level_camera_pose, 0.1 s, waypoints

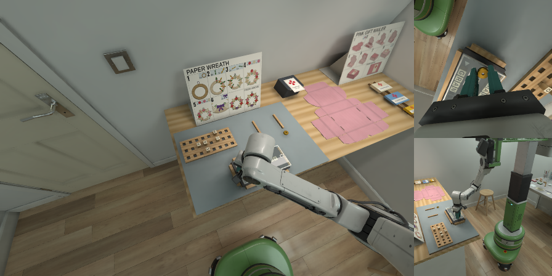R 154 590 169, 1 100 0, -87 0 49, 25. Base. Head -20 61. Camera 670, 0 87 49, 100 0 0
R538647292501600500413500549025 B500500500 E500500

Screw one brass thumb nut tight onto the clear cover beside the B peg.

R538648292501600500413500549038 E501500
